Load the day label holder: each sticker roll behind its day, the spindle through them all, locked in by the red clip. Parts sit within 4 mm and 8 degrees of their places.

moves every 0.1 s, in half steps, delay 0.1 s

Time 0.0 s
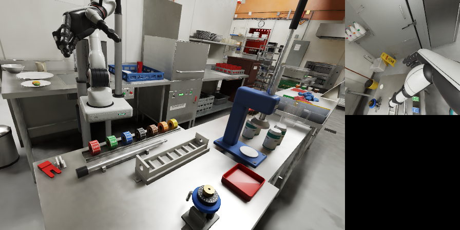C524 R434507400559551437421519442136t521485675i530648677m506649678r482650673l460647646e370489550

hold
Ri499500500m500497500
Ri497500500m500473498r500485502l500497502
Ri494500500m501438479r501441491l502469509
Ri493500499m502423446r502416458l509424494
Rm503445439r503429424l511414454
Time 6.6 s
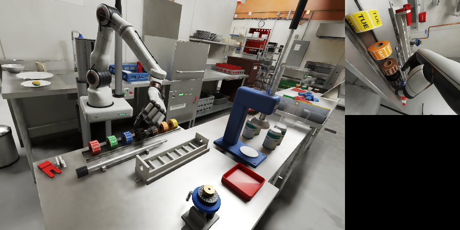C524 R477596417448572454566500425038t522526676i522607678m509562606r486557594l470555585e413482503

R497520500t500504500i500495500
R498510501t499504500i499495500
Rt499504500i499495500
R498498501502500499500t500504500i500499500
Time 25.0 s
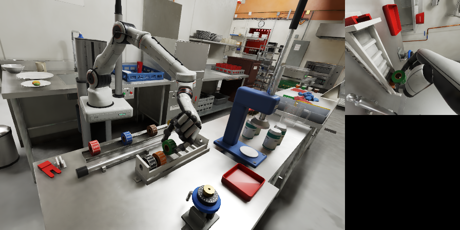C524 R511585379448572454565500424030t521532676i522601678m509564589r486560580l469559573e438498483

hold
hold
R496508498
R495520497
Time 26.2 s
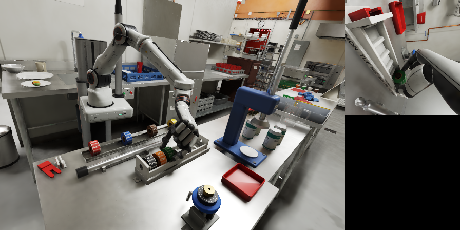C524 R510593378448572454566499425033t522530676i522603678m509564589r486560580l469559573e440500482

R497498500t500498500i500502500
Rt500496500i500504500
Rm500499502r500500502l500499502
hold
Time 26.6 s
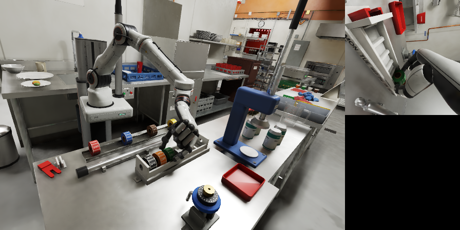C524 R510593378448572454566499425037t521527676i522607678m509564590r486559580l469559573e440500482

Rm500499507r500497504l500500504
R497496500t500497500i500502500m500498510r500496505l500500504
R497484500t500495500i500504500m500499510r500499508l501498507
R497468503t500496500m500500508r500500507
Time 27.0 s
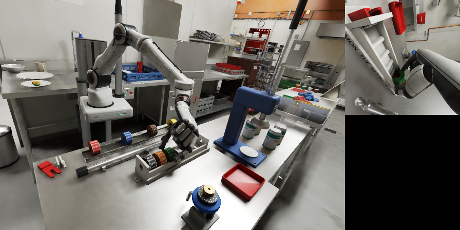C524 R510592378448572454566499425040t522524676i522609678m509561600r486556587l469558579e440500482

R497448505l501499503
R494436511m500500503r500500503l501500502
R484452537r500500503l501500502
R475476566
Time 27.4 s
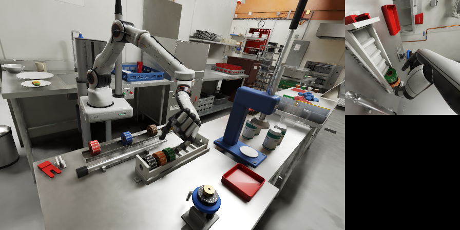C524 R509581381448572454566499425043t522522676i521611678m509562605r486557592l470557583e435495486

R468498586l500499501
R465512591l500499501
R465520594
R465520594
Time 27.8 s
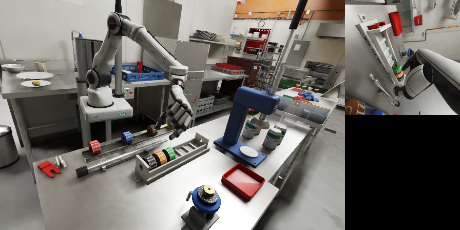C524 R502583401449572453566498425044t522522676i521611678m509562605r486557594l470556584e427488495

R465518591
R465520591504502502500
R465518585
R467516581
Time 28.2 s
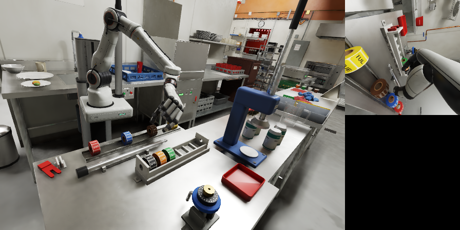C524 R496587418449572453566498425044t522522676i521611678m509562605r486557594l470555584e422485501

R476512558
R484508537
R492506518
hold
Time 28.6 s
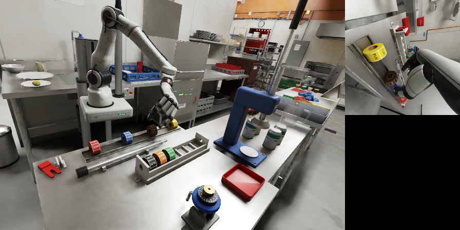C524 R491589429449572454566499425044t522522676i521611678m509562605r486557594l470555584e417483506

R497500500
hold
hold
R494508500
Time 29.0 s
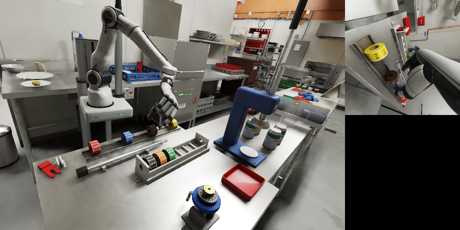C524 R491589429448572454566500425044t522522676i521611678m509562605r486557594l470555584e417483506

R490520498t500504500i500497500
R490530495t500506500i500495500
R493534495i500495500
R493532498t500505500i500495500
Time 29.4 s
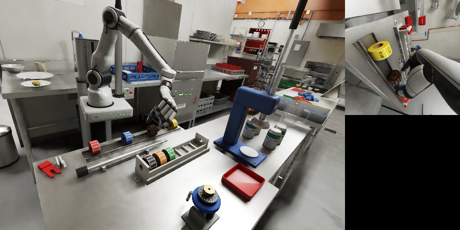C524 R490596429448572455566500424037t522526676i522607678m509562605r486557594l470555584e420484505

R494522500t500504500i500495500
R497510500t500504500i500495500
Rt500504500i500501500
Rt500499500
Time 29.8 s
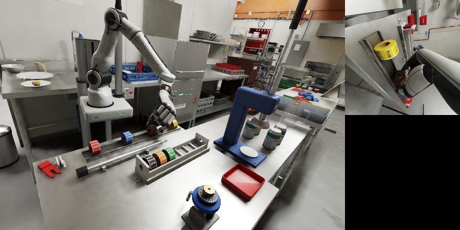C524 R490599429448572455566500425031t521531677i522604678m509562605r486557594l470555584e422484504

Rt500504499i500494499m500500499r500501499l500500499
Rt501510498i501487498m500500496r500500496l501501496
R497496500t501515497i502483497m500500495
R497482500m500500495r500500496l501501496
R499466498m500500495r500500496l501501497
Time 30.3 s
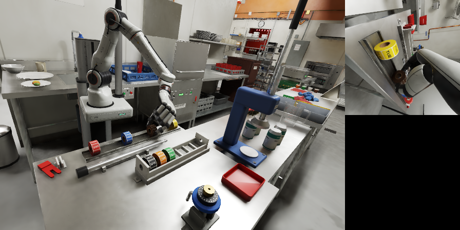C524 R490598429448572455566500425029t522532676i522602678m509562601r486557590l470556581e421484504

R505442490m500500496r500500496l501501497
R512430477m500500496r499501496l500501497
R528446452m500500496r499501496l500500497
R544472428m500500496r499501496l500501497
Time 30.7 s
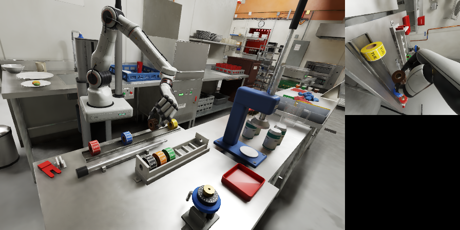C524 R491588426448573454566499425029t522532676i522602678m509562596r486557586l470558577e417483505

R553490415m500500496r500501496l500501497
R555498413
R555502413i501485497m500502498r500502498l500501498
R553500415
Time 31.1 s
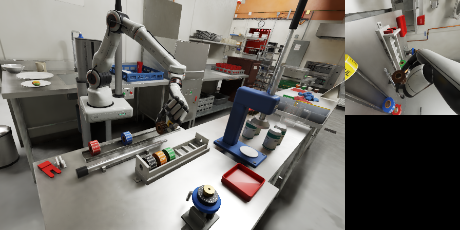C524 R504584407447572456565501424029t522532676i522602678m509562591r486558581l469559573e431490495

R553500415
R548500421496498495500m500501499r499502499
R535500443
R520498465
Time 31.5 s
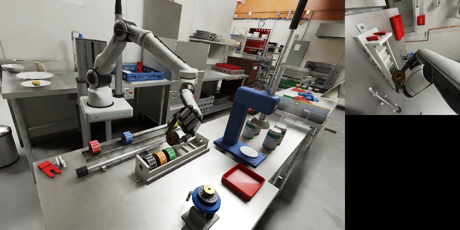C524 R516585389447573456565500424030t522532676i521602678m509564589r486560580l469560572e441499486

R510498484
R503498495
hold
hold
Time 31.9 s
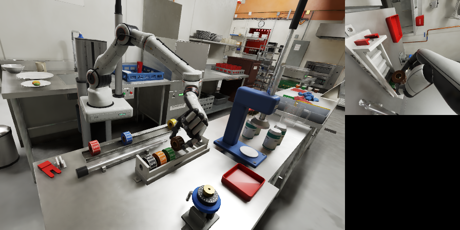C524 R519585385448573455565499424030t522532676i521602678m509564589r485561580l469560572e442500485

hold
R497508500
R497520500
R496530498
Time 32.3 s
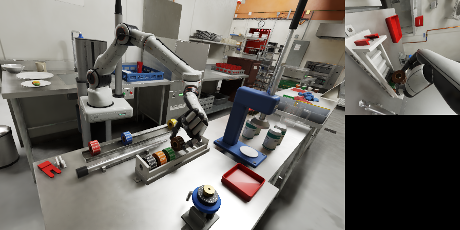C524 R519586385449573454566499424030t522532676i521602678m509564589r485561580l469560572e443501485

R497530500
R497524500
R498518501t500511498i501489498
R496510501t500504500i500496500
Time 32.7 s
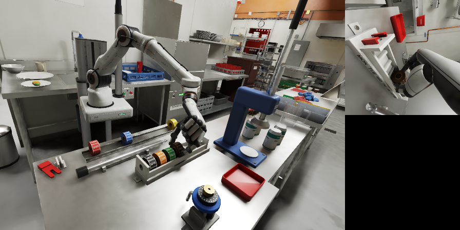C524 R519592385449572454566499424030t522532676i521602678m509564589r485561580l469560572e444502484

Rt500499500i500501500
Rt500499500i500501500
Rt500498500i500502500
Rt500498500i500502500
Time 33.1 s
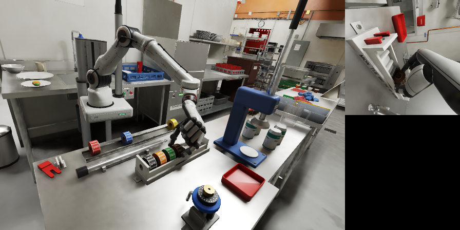C524 R518594385449573454566499425033t521530676i521604678m509564589r485561580l469560572e444502484

Rt500497500i500503500
R498498501
Rm500499505r500498503l500499502
Rt500498500m500499508r500499505l501497507
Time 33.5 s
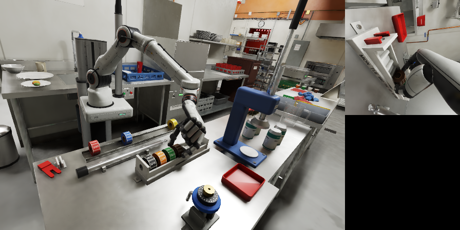C524 R519594385449573454566499425037t521527676i521607678m509564589r485561580l469560572e444502484

R497494500t500497500i500502500m500499508r501499505l500498505
R497480500t500495500i500504500m500500508r501498509l501498507
R496462501m500499507r500498507l501499506
R489440502500500500500m500499507r499499507l501499505
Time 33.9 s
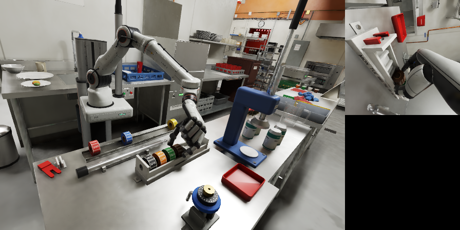C524 R519591385449573454566499425042t521523676i521609678m509563600r486558589l469556580e443501484

R474428501
R441452498r500500502l501500501
R406486499
R391506502
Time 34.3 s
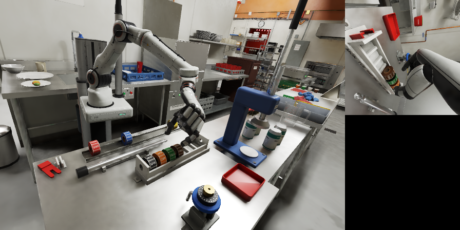C524 R509580385449572454566499425043t521522676i521611678m509562605r486557593l470556584e433493488

R389510503500500503500
R388514502
R388516502
R391514502
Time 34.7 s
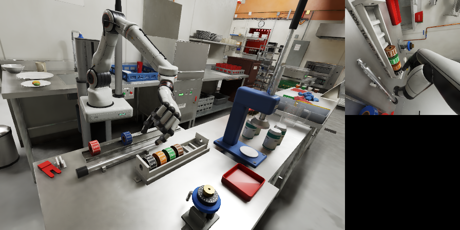C524 R485583385449572453567499425043t521522676i521611678m509562605r486557594l470556584e418485493

R388514502l500500501
R388512502
R391512502500502503500
R392514500
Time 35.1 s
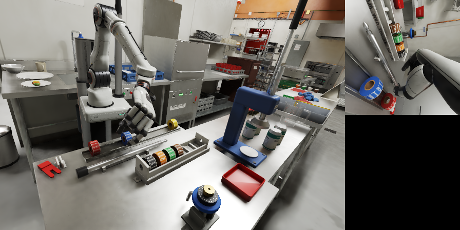C524 R461586385448572453566499425043t521522676i521611678m509562605r486557594l470556585e406481499

R401514501
R422510501501502502500
R453504501
R477502501
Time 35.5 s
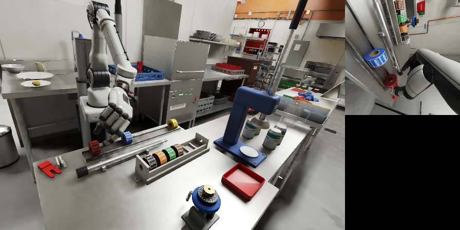C524 R442589384448571453566499425043t521522676i521611678m509562605r486557594l470556585e399480503

hold
hold
hold
hold
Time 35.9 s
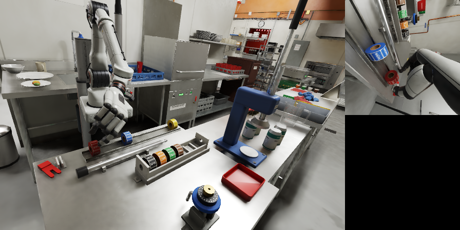C524 R440589385447571454566500425043t521522676i521611678m509562605r486557594l470556585e399480503

R494508500
R492520497t500503500i500497500
R492530497t500506500i500495500
R493534495i500495500
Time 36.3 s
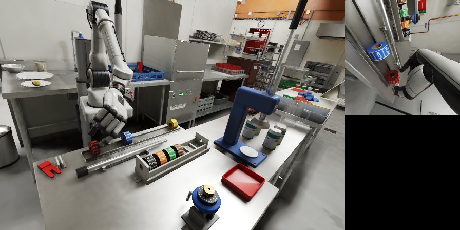C524 R439592384447571454566500425041t521523676i521609678m509562605r486557594l470556585e401480501

R496530498t500505500i500494500
R498522501t500504500i500494500
R498510501t500504500i500494500
Rt500504500i501500500
